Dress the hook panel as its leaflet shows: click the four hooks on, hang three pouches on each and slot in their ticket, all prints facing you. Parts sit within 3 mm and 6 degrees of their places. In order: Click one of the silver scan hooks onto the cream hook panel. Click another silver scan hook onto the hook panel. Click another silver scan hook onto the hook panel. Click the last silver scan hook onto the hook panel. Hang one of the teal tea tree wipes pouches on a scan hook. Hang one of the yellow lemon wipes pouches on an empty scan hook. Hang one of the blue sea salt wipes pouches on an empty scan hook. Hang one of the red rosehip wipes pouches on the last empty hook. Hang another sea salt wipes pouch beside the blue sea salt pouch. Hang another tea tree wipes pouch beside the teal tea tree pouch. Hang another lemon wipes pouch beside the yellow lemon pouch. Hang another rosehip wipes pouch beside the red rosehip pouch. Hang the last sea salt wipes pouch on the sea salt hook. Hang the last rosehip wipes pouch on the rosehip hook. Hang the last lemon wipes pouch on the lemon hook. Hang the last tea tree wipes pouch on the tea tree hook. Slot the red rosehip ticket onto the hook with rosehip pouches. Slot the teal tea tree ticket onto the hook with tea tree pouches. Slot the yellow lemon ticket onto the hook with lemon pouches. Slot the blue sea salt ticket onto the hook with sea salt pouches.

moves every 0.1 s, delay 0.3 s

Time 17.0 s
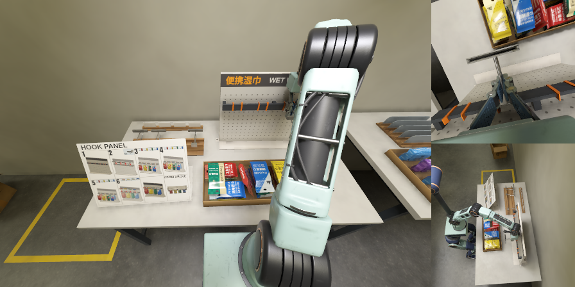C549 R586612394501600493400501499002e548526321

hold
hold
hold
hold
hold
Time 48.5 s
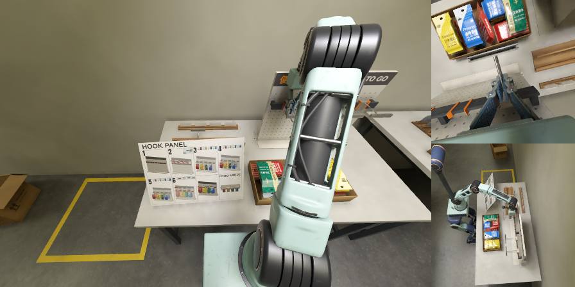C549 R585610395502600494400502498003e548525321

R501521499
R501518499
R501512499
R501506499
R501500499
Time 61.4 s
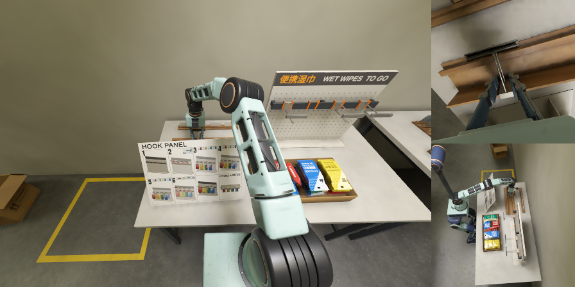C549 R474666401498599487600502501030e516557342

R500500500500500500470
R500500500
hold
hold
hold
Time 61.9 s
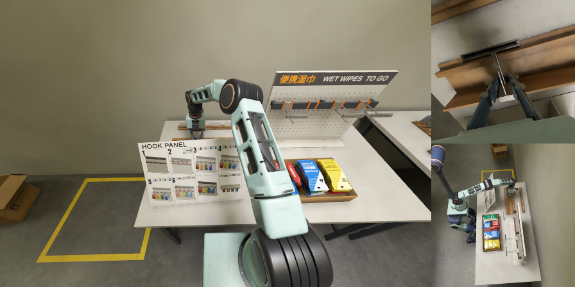C549 R474668401498599487600502501024e516559342

hold
hold
hold
hold
hold
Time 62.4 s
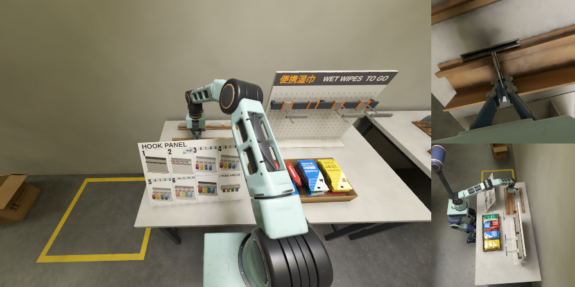C549 R474668401498599487600502501003e516559342

R500490500
R501478501
R504466502500502500500
R509460502500507500500
R523456500500518499500
R537457497500529497500
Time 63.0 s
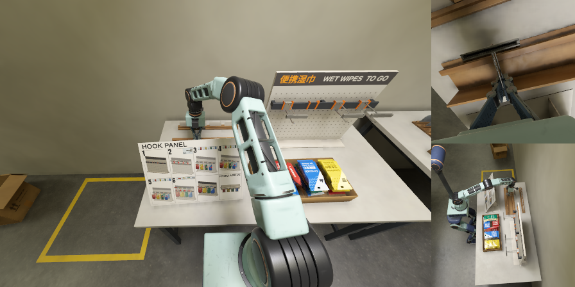C549 R474664401498599488600502501002e516556341

R545455497500535497500
R547454496500536497500
R549453495500537497500
R548454495500536497500
R548454496500536497500
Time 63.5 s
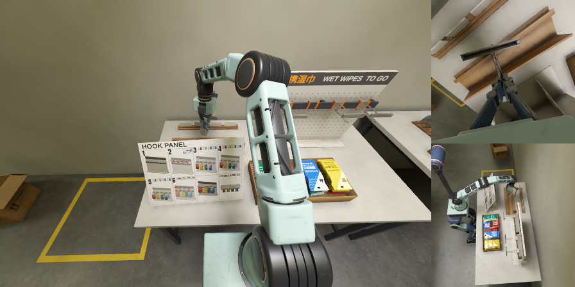C549 R489640400496599490593500462002e525538333

R549455496500536498500
R551455496500536498500
R553456496500536498500
R554460497501536499500
R556464498501536499500
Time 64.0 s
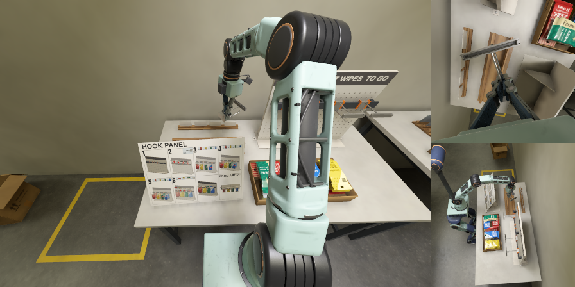C549 R516615398495600495546498411002e534521318

R559470498501536499500
R561476500502537500500
R564482500502537500500
R564489501502536500500
R567496502502537500500
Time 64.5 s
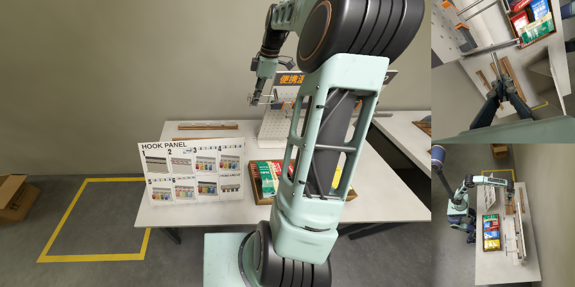C549 R546594396495600501478500402002e541514308

R566502503502536501500
R567506503502536501500
R567509504503536501500
R559511504503532502500
R550511504502528502500
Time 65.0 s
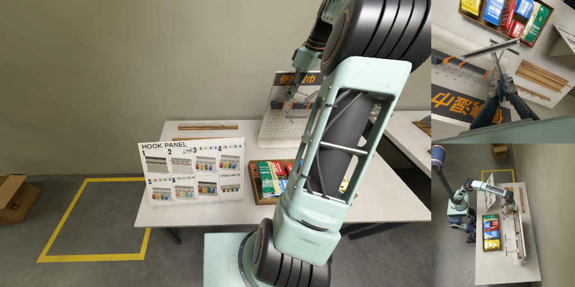C549 R579588396496600508424502435002e550517309

R537509505501520501500
R523506504501513500500
R511503502
hold
hold
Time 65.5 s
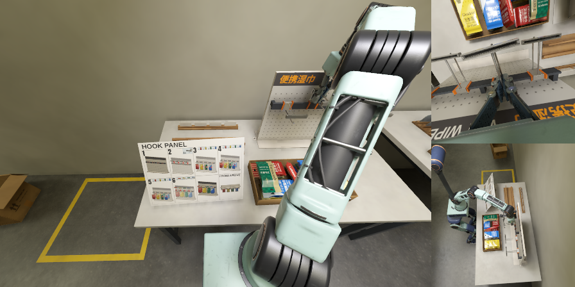C549 R612594398499599513400500492002e563527316

R499500500500500500500
hold
hold
R499509501499500499500
R499519501
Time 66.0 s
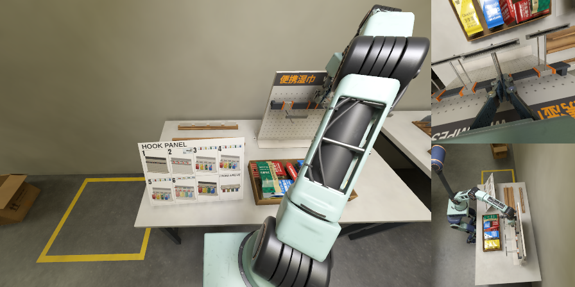C549 R615595398500599514400500498002e564528317

R499523501
R500523500
R500521501
R500519501
R500516500e496502504
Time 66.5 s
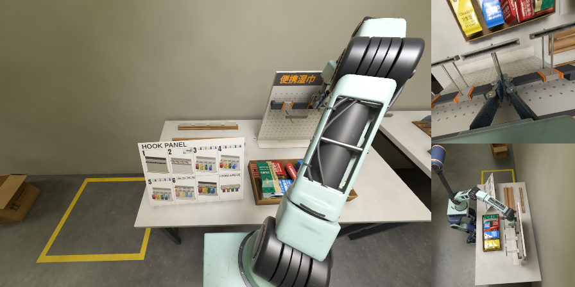C549 R615602398501599513400501498002e563528317

R500514499500501499500e496501504
R500514499
R500519499
R500522499498500501500
R500525499
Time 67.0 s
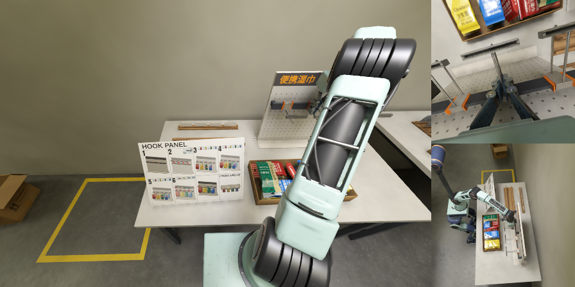C549 R615610399501599514400502498002e563529319

R500523499
R500520499
R500514499
R500508499
R500502499
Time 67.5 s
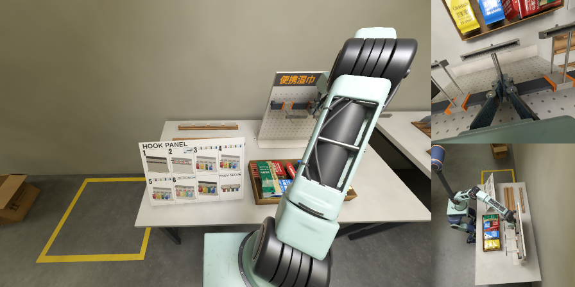C549 R616610400502599515400502499002e563529320

R500497499
R500496499
R500496499498500500500
hold
hold
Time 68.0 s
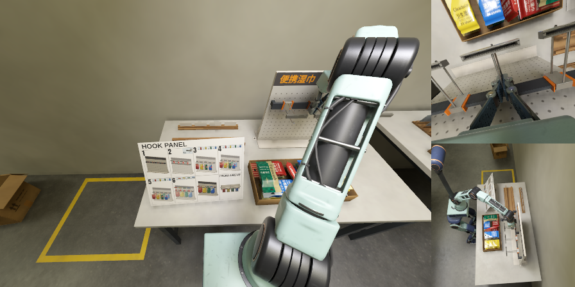C549 R615610398501599514400501499002e563529318

R500499499500500500500
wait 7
R500500500500500500516
hold
hold
hold
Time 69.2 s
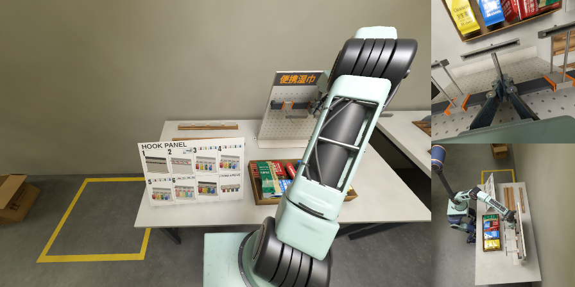C549 R615610399501599513400501499002e563529318

R499497499500500500508
R499485498
R499472496499500500500
R499463493
R496461488
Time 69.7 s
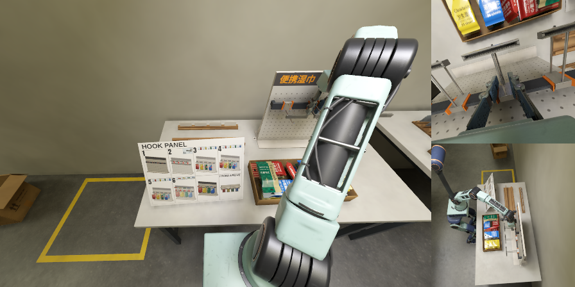C549 R615609398501599513400501499031e563529318

R488468474
R479479461499499500540
R472488449499499500540
R468498445498499501540
R467515450498499501540
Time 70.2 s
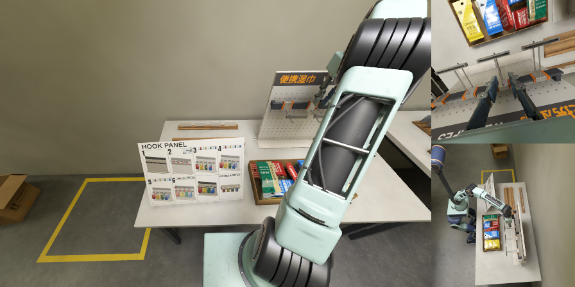C549 R611591389501599513400501499030e559522312

R467533457497499501540
R467545466497499501531
R467552471
R465553472
R463549471
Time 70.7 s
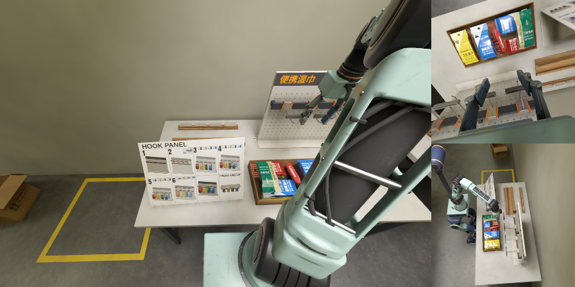C549 R595596366500599511400501497075e546505288

R461545467499500500500
R460540465
R463532467
R468524470499500501500
R476516477
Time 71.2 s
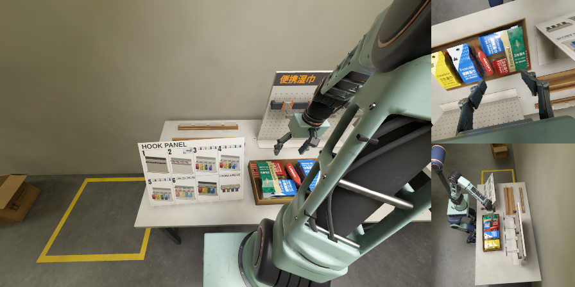C549 R573626347500600510400501496092e540502280

R486510485
R494505493
hold
hold
R500500500
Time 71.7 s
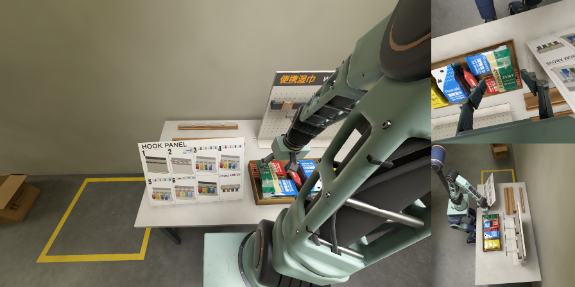C549 R560635335500600509400500496092e537501274

hold
hold
R501509502500500500503
R502518503
R502526504
R502529504
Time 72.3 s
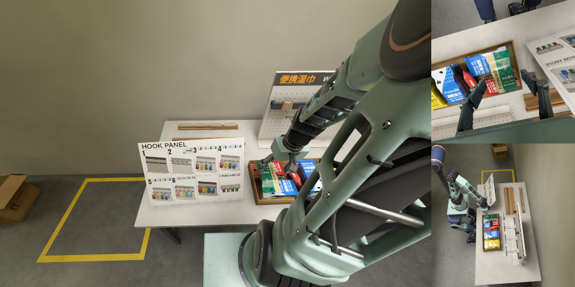C549 R560636335499600509400500496092e537501274

R502528504
R501524503
R500520502
R500515501
R500507500
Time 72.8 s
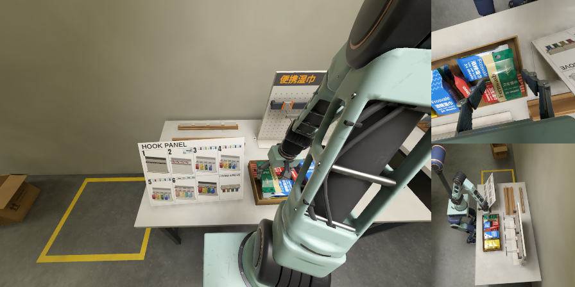C549 R560649337499600509400500496095e541505288

R499502500
hold
R500500500500500500473
hold
hold
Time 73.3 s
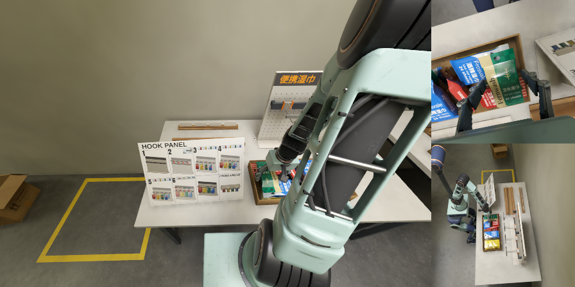C549 R560656337499600509400500496095e544508295

hold
hold
hold
hold
hold
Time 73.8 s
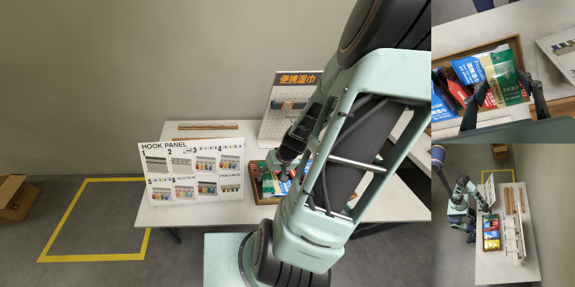C549 R560656337499600509400500496074e544508295

R500501500500500500496
hold
hold
R500500501
hold
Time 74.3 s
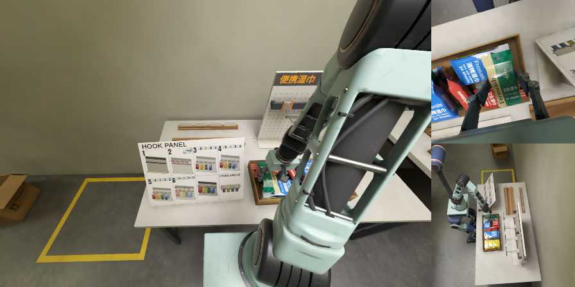C549 R560656337499600509400500496069e544508295

hold
hold
R500488500
R501476500500501500500
R507471501501506502500
R516472504502512504500
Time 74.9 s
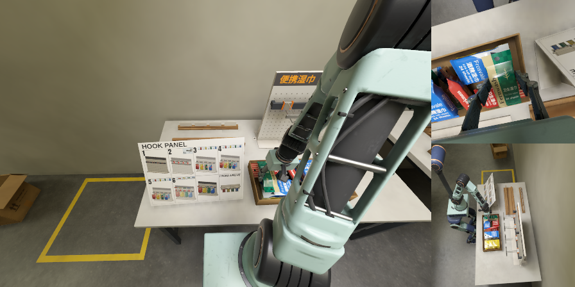C549 R560656338499600509400500496066e544508295

R528476507503521508500
R537479509505529512500
R541482509506532514500
R539483508506532515500
R536484507506531516500
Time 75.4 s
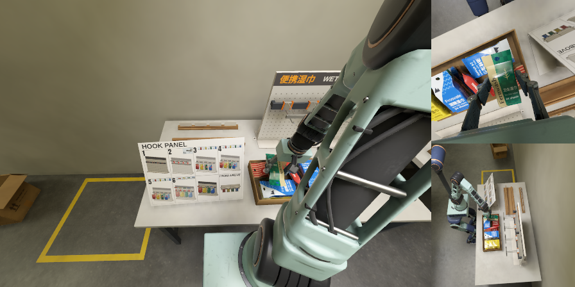C549 R567642339495599512401493515066e543503284

R535484507507531517500
R534485506507530519500
R531486505507529520500
R529486505507529520500
R528487505507528521500
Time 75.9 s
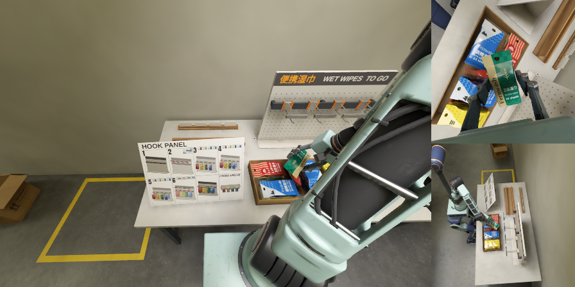C549 R588632343479592532434462565066e553505284

R527488505508527522500
R526490505508526523500
R526491506508526524500
R525492507508525524500
R526494509509524525500
